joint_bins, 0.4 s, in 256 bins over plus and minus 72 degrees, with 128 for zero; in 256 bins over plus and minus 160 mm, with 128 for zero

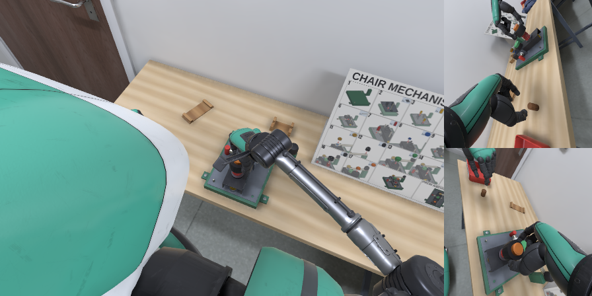R joints 44 42 -69 113 42 -56 22, 408 -29 950, -1 0 -100, 70 71 -1, 28, tips 14 16 124, 15 74 125, 6 44 63, -10 42 57, -22 41 51. L joints 12 81 -52 114 89 -11 -52, 383 261 910, 34 -1 -94, -47 86 -17, 23, tips 15 -20 124, 15 -73 125, 6 -43 74, -10 -40 66, -22 -39 60. Torso joints 397. Base. Camera 9 -166 1664, 49 23 -84, 41 -91 -1

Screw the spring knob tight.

113 104 134 128 75 72 204 36 128 128 128 128 128 128 128 128 128 128 128 128 128 128 128 128 128 128 128 128 128 128 61 128 128 128 128 128 128 128 128 128 128 128 128 128 128 128 128 128 128 128
